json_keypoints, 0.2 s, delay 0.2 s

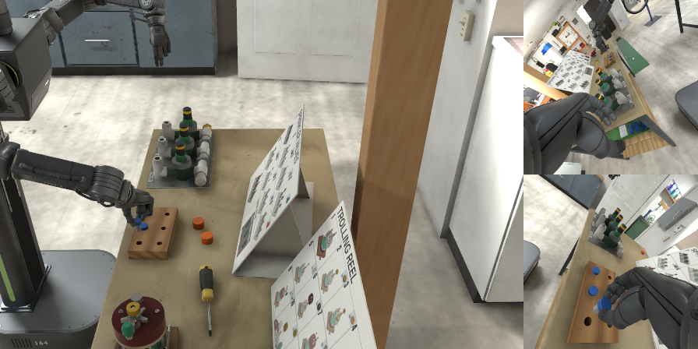R 469 -468 96, 0 0 -100, 47 89 0, 16, tips 13 25 104, 20 54 105, 6 53 105, -8 34 49, -18 33 44. L 442 280 203, 1 0 -100, -26 97 0, 31, tips 13 -17 105, 20 -61 105, 6 -61 105, -9 -34 55, -18 -32 50. Base. Camera 744 -1588 995, 3 82 -56, 100 -3 1
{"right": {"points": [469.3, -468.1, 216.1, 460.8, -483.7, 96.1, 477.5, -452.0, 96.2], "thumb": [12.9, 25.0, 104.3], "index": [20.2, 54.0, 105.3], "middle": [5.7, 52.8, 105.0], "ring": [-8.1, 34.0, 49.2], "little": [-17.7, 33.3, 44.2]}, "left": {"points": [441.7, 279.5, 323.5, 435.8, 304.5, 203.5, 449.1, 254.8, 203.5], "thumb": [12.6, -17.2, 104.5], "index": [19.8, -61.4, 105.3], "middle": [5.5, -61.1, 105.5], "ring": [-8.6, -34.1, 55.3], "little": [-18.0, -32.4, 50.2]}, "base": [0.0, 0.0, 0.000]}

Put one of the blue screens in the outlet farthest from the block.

{"right": {"points": [472.7, -360.9, 253.9, 467.0, -369.0, 133.8, 478.6, -351.4, 133.9], "thumb": [14.5, 39.9, 99.4], "index": [18.9, 46.3, 103.1], "middle": [5.2, 45.7, 102.1], "ring": [-8.2, 34.5, 48.2], "little": [-17.7, 34.3, 43.3]}, "left": {"points": [442.2, 280.0, 323.1, 436.3, 305.0, 203.1, 449.6, 255.3, 203.2], "thumb": [12.6, -17.0, 104.9], "index": [19.8, -60.8, 105.2], "middle": [5.5, -61.2, 105.2], "ring": [-8.6, -34.2, 54.6], "little": [-17.8, -32.4, 50.3]}, "base": [0.1, 0.0, 0.000]}
